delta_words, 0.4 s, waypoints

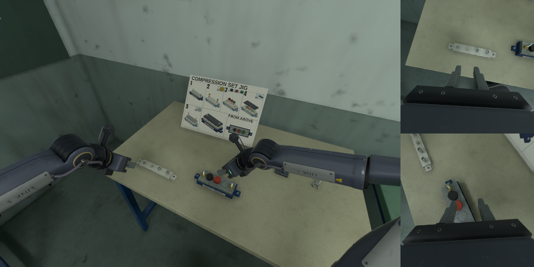R 99 552 428, -39 82 41, 73 0 68, 48. L -260 490 400, 19 84 52, 94 0 -35, 28. Base. Camera 646, 0 65 76, 100 0 0

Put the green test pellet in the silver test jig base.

R right 124 up 3 away 77 tipaway 1 cw 11 tipleft 1 L right 0
